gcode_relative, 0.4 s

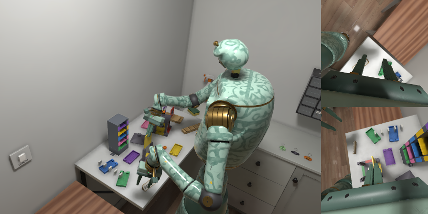R 404 84 194, 10 49 -86, 98 -20 1, 1. L 305 356 121, 24 11 -96, 92 29 26, 45. Base. Camera -2 1086 1082, 27 -79 -54, -93 -37 7

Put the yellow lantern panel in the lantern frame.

T1 G91 G1 X0.3 Y0.5 Z-8.2 A0.0 B0.0 C0.0 S0.3
